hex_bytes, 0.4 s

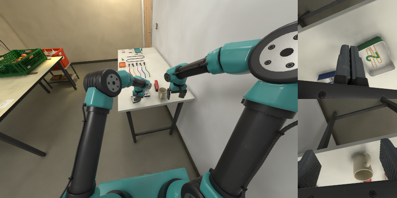R 185 469 508, 0 100 0, -99 0 -15, 94. L -85 626 635, 0 100 -1, -94 0 34, 1. Camera 685, 0 70 71, 100 0 0

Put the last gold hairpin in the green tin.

8008008008008008000007AF93781480C808474FEA
